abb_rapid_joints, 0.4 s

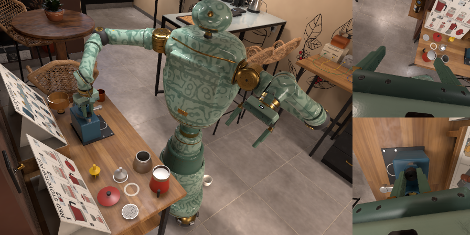R joints 82 67 -96 101 109 -89 161, 434 -375 182, 0 1 -100, 99 -17 0, 25. L joints 9 79 30 136 123 -103 -119, 378 342 463, 62 -22 -75, -29 -96 4, 110. Torso joints 420. Base. Camera 1052 426 1005, -69 -35 -63, -54 83 14
T_ROB_R: MoveAbsJ [82.4,66.5,-95.6,101.2,108.8,-89.0,161.4], vmax, fine, tool0;
T_ROB_R: g_MoveTo 24.7;
T_ROB_L: MoveAbsJ [9.2,78.8,30.5,136.0,122.9,-103.4,-119.4], vmax, fine, tool0;
T_ROB_L: g_MoveTo 110.0;
Set_torso [419.6];
Set_base [0.0,0.0,0.0];

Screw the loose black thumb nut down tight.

T_ROB_R: MoveAbsJ [82.3,66.5,-95.5,100.8,109.2,-88.8,160.9], vmax, fine, tool0;
T_ROB_R: g_MoveTo 39.7;
